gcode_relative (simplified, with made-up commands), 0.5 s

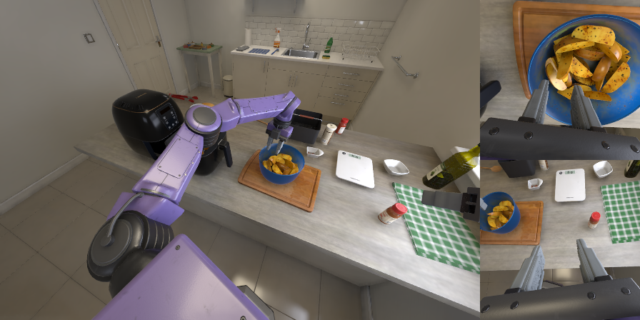R 481 -167 370, 60 24 -76, 37 -93 0, 50. L 632 267 158, -11 4 -99, 6 -100 -5, 35. Base. Head 38 46. Camera 114 50 645, 54 43 -72, 62 -78 0

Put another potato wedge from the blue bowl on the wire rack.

T2 G91 G1 X3.1 Y-1.7 Z-4.2 A-1.3 B1.1 C-0.3 S35.2
